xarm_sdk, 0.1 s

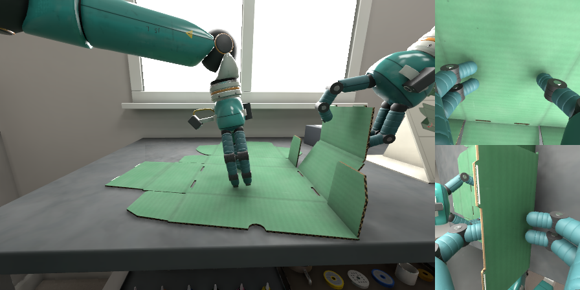R 520 -174 106, 21 65 -73, 3 -75 -66, 40, tips 0 -29 130, 12 28 131, -12 27 131. L 530 -7 19, -3 -20 -98, 100 -1 -3, 70, tips 0 44 144, 12 -44 145, -12 -43 145. Base. Camera 189 9 154, 97 9 -23, 9 -100 0
right.set_servo_cartesian([520.1, -173.5, 106.4, -138.1, -9.9, -6.7])
right.set_gripper_position(267)
right.move_thumb(0.0, -29.0, 129.7)
right.move_index(11.5, 28.0, 130.7)
right.move_middle(-11.5, 27.5, 131.3)
left.set_servo_cartesian([529.7, -7.4, 19.4, -178.4, 11.6, 89.8])
left.set_gripper_position(473)
left.move_thumb(0.0, 44.1, 143.8)
left.move_index(11.5, -43.5, 144.8)
left.move_middle(-11.5, -42.8, 145.1)
base.move(0.0, 0.0, 0.0)

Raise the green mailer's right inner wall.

right.set_servo_cartesian([520.1, -203.0, 97.9, -141.9, -6.6, -5.2])
right.set_gripper_position(266)
right.move_thumb(0.0, -28.7, 129.7)
right.move_index(11.5, 28.5, 130.4)
right.move_middle(-11.5, 27.3, 131.5)
left.set_servo_cartesian([529.4, -7.5, 6.7, -179.8, 11.8, 89.8])
left.set_gripper_position(474)
left.move_thumb(0.0, 44.0, 144.6)
left.move_index(11.5, -43.5, 147.8)
left.move_middle(-11.5, -42.5, 145.9)
